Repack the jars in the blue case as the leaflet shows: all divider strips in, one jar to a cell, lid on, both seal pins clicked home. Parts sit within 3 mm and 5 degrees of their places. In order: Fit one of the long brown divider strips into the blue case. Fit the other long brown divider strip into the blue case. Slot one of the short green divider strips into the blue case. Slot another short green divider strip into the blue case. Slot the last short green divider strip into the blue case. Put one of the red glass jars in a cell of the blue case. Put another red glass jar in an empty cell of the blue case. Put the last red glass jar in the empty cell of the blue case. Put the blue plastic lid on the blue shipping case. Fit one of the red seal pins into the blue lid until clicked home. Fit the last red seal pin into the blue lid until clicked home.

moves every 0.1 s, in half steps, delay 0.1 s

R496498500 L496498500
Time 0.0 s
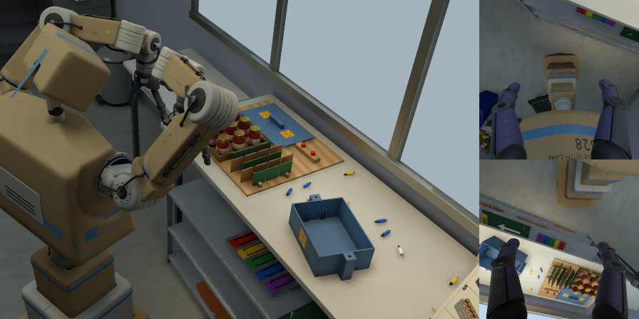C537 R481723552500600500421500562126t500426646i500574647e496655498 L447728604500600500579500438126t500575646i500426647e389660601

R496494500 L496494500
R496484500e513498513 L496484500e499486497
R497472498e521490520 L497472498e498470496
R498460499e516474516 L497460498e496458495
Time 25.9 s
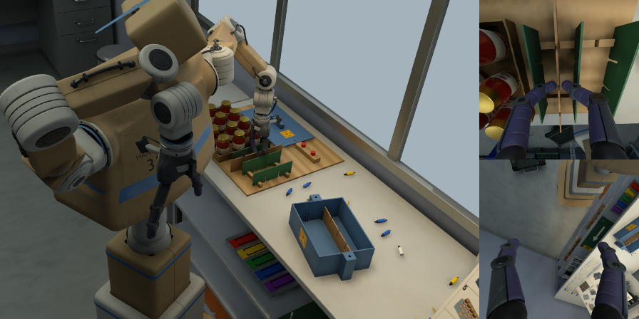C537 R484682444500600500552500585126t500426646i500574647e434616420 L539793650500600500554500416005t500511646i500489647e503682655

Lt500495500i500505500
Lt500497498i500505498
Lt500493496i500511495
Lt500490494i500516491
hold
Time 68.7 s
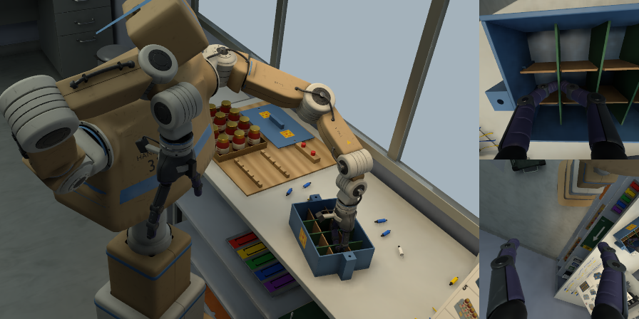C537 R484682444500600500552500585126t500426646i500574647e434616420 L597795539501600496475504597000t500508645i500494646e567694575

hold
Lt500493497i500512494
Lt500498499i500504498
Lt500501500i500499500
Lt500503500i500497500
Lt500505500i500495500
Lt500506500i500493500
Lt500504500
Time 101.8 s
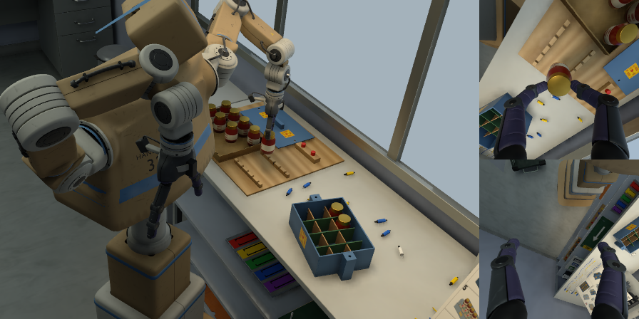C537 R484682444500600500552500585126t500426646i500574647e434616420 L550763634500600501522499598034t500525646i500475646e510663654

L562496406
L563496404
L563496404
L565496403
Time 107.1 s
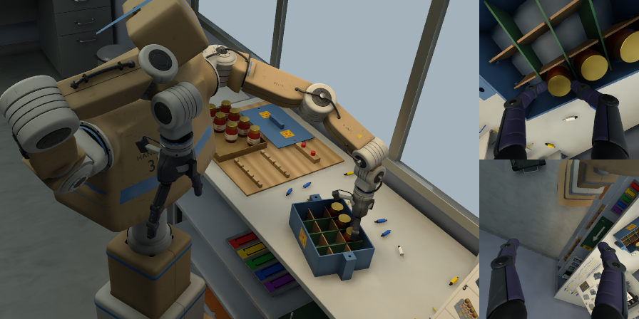C537 R484682444500600500552500585126t500426646i500574647e434616420 L609789549499600501521499598035t500526646i500475646e567691571

Lt500503500i500496500
hold
hold
Lt500501500
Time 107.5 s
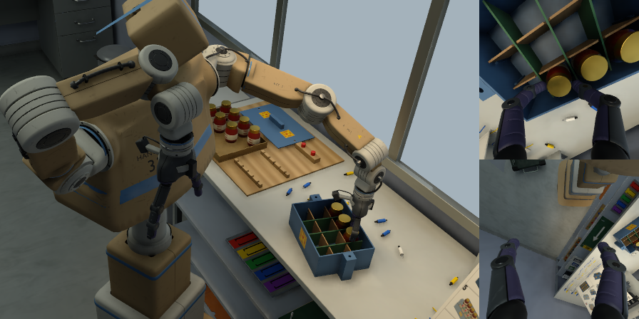C537 R484682444500600500552500585126t500426646i500574647e434616420 L609790549499600501521499598042t500529646i500471646e567691570

Lt500501500
L495478503
L495446505t500501500i500499500
L484432525t500503500i500497500
L463442559500502500500
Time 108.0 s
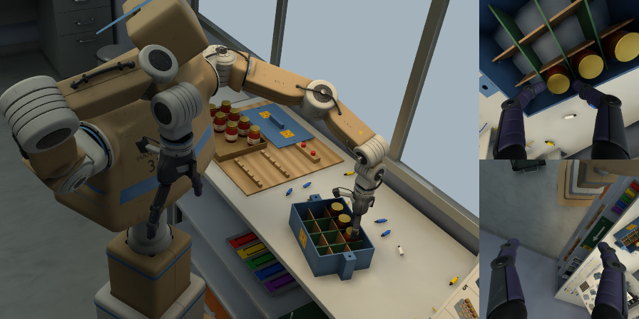C537 R484682444500600500552500585126t500426646i500574647e434616420 L609785549500600501521499598043t500530646i500471646e569688574

L450464585500506500500e499462619
L445484598500506502500e489474613
L443494599500506502500
L443498597500506502500
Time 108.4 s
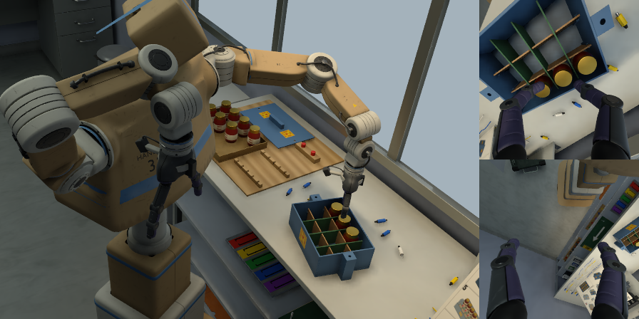C537 R484682444500600500552500585126t500426646i500574647e434616420 L600777567500600501524499597048t500533646i500468646e567679604

L446498596500506502500
L446498596500506502500
L443496597500506502500
L446496596500506502500
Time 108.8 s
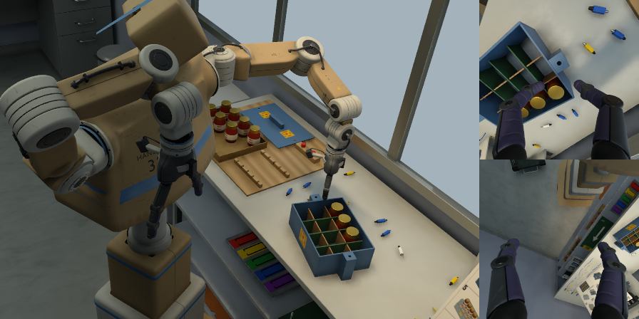C537 R484682444500600500552500585126t500426646i500574647e434616420 L589777587500600500529499596048t500533646i500468646e558678624

L446496596
L446498596502504500500
L446498596502506500500
L446496594500506500500
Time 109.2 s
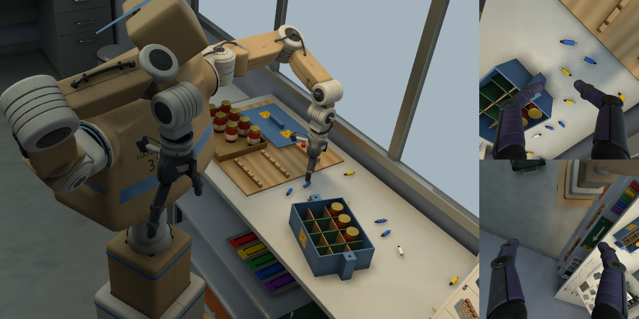C537 R484682444500600500552500585126t500426646i500574647e434616420 L579777605500600500531500595048t500533646i500468646e547677636

L445496598500506500500
L446496596500506500500e421498544
L446498596500506500500e423502539
L446498594500506500500
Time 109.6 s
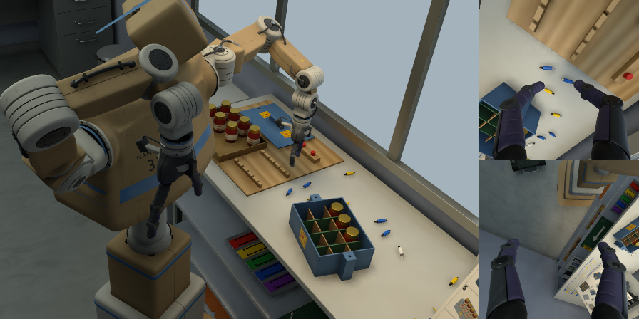C537 R484682444500600500552500585126t500426646i500574647e434616420 L568777625500600500536500593048t500533646i500468646e530676648

L445498598502506500500
L446496596502506500500
L446496594500504500500
L446496596500504500500e448490512
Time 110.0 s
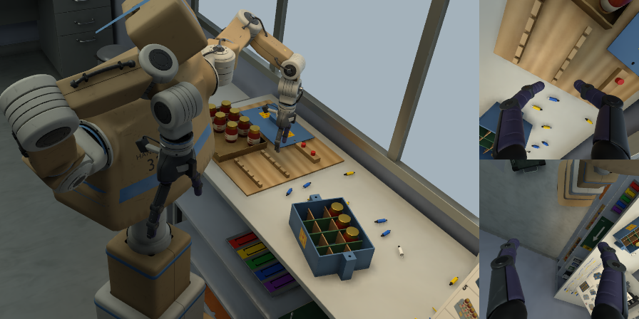C537 R484682444500600500552500585126t500426646i500574647e434616420 L555777648500600500540500592048t500533646i500468646e512674655

L445496598500506500500e454490509
L445498598500506498500e464492504
L446498594502506499500e473496502
L449496590502506500500
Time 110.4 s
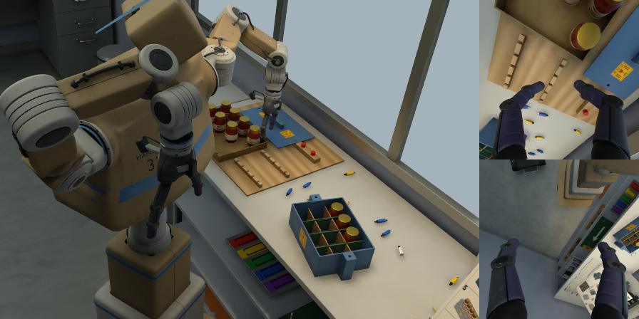C537 R484682444500600500552500585126t500426646i500574647e434616420 L546777666500600499543501590048t500533646i500468646e505672656

L457496576
L468496554
L480496532502502499500
L490496514
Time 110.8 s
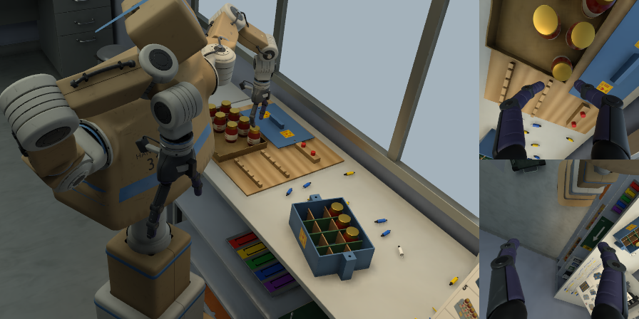C537 R484682444500600500552500585126t500426646i500574647e434616419 L537777681500600500546501589048t500533646i500468646e503672656

hold
hold
hold
hold
L499498498
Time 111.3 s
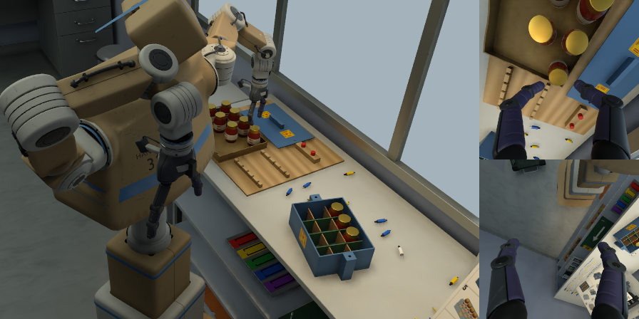C537 R484682444500600500552500585126t500426646i500574647e434616420 L536777683500600500547499589048t500533646i500468646e503672656

L501498496
hold
L499498498
hold
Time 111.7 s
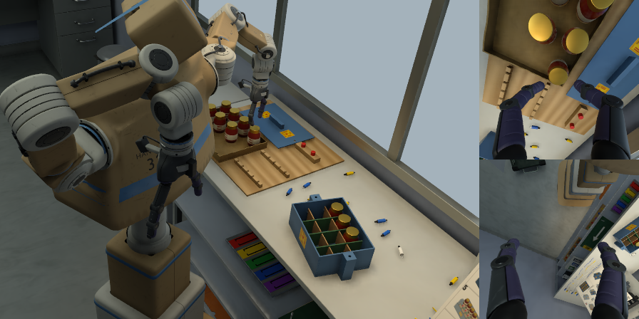C537 R484682444500600500552500585126t500426646i500574647e434616420 L537777683500600501547499589048t500533646i500468646e503672656

hold
L496518499
L496538499498500500500
L499542498
L499534498
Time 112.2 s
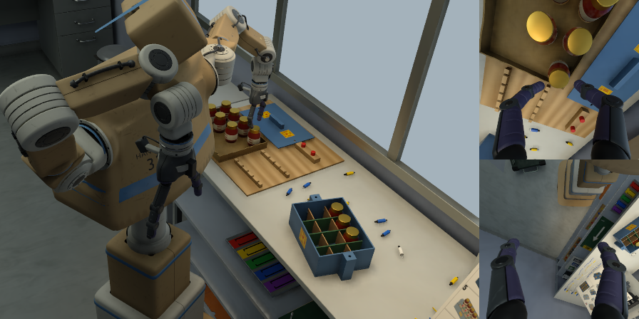C537 R484682444500600500552500585126t500426646i500574647e434616420 L536783683500600499547500589048t500533646i500468646e505676655

L498518500
L498506500
hold
Lt500495500i500505500
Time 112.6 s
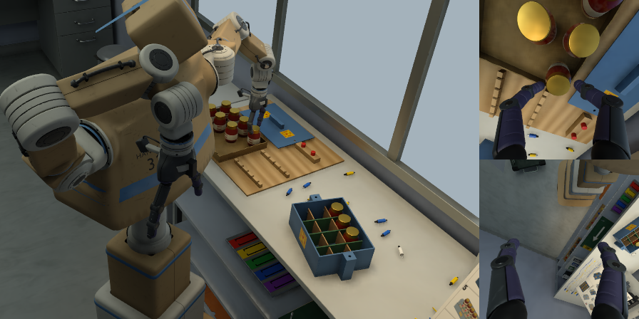C537 R484682444500600500552500585126t500426646i500574647e434616419 L537787683500600499547500588048t500533646i500468646e506678655

hold
hold
Lt500496500i500505500
Lt500496500i500505500
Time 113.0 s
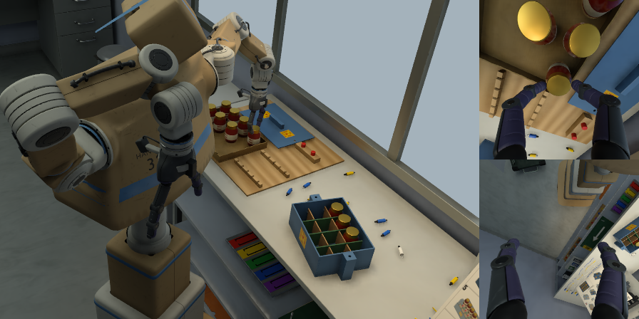C537 R484682444500600500552500585126t500426646i500574647e434616420 L537787683500600500547500589037t500527646i500473647e506678655

Lt500496500i500499500
Lt500497499i500505499
Lt500491497i500515495
Lt500486495i500525492
Lt500485495i500525491
Lt500484495
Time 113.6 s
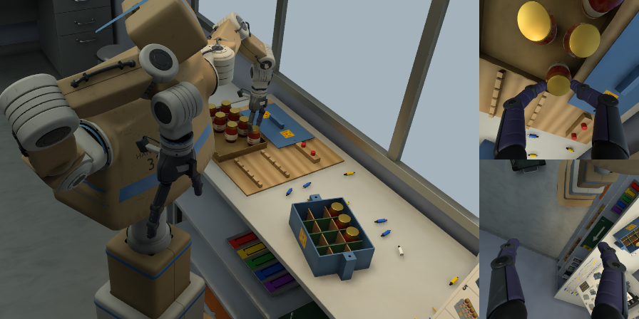C537 R484682444500600500552500585126t500426646i500574647e434616420 L537787683500600500547500589034t500525646i500475646e506678655

hold
Li500524492
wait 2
L496462499
L497426497
L500404490
L508398477500502500500e476442498
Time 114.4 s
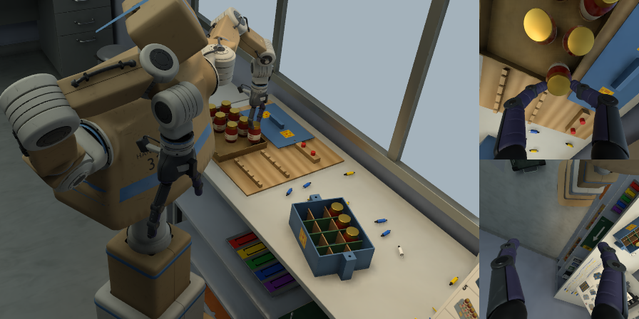C537 R484682444500600500552500585126t500426646i500574647e434616419 L537778683500600500547500589034t500525646i500475646e502670656

L522416454500512500500e480458497
L534444430500524500500
L544470412500530500500
L549486403498532500500
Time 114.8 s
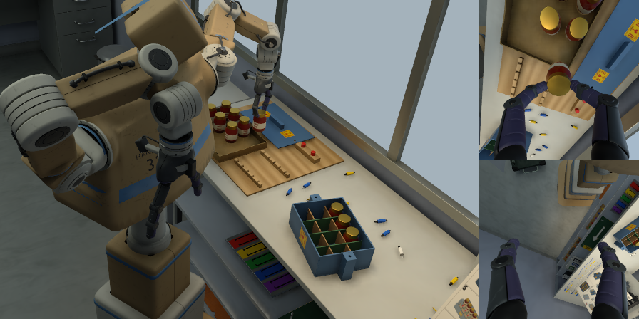C537 R484682444500600500552500585126t500426646i500574647e434616420 L541764674500600501554499584034t500525646i500475646e499663655

L550494399498532500500
L547496400500530500500
L545496400500530500500
L548496398498532500500e555518493
